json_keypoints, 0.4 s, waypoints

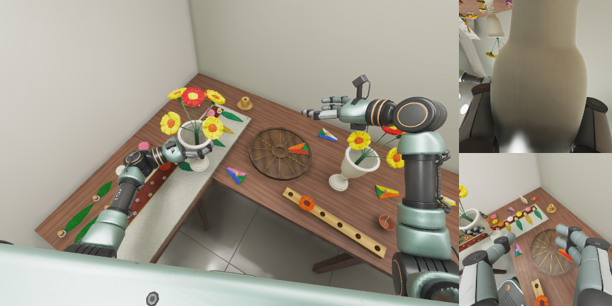R 595 -188 372, 57 60 -56, 63 -76 -17, 65, tips 0 -42 146, 12 40 146, -12 41 146. L 549 130 250, 49 -87 11, 87 50 7, 42, tips 0 34 143, 12 -22 143, -12 -28 145. Base. Camera 123 8 823, 54 6 -84, 12 -99 0
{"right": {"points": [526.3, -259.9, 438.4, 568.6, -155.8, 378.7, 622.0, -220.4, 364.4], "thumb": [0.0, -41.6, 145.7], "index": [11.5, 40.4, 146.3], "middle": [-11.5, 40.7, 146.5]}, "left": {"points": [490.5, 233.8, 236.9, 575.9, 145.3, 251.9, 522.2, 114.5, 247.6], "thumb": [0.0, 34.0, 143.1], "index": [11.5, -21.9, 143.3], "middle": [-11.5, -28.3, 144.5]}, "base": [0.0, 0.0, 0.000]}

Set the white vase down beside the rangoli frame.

{"right": {"points": [396.8, -252.6, 402.0, 441.7, -140.8, 360.9, 483.1, -204.0, 322.0], "index": [11.5, 40.7, 146.3], "middle": [-11.5, 40.5, 146.5]}, "left": {"points": [467.9, 239.4, 235.6, 546.2, 147.4, 254.4, 505.3, 124.1, 252.0], "thumb": [0.0, 2.9, 133.7], "index": [11.5, -5.0, 139.1], "middle": [-11.5, -4.3, 138.4]}}
